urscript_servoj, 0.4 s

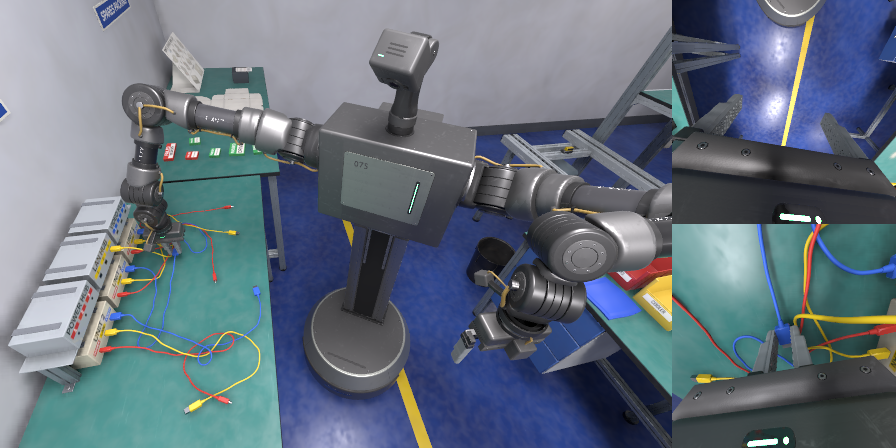R joints -45 112 -17 99 -30 6 -103, 280 -656 36, -7 -5 -100, 54 -84 0, 19. L joints 133 44 -117 133 -73 25 -156, 401 292 312, 0 0 -100, -49 87 0, 110. Torso joints 787. Camera 735 77 883, -67 -22 -71, -35 93 5
servoj([-0.7931, 1.9533, -0.2881, 1.7241, -0.5236, 0.1084, -1.8038]) # right
rq_move(212) # right
servoj([2.3210, 0.7739, -2.0475, 2.3178, -1.2737, 0.4281, -2.7222]) # left
rq_move(0) # left
set_torso([0.787])

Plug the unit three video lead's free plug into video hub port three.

servoj([-0.6746, 1.9854, -0.3780, 1.7656, -0.5388, 0.1275, -1.7940]) # right
rq_move(255) # right
servoj([2.3213, 0.7756, -2.0478, 2.3189, -1.2738, 0.4274, -2.7227]) # left
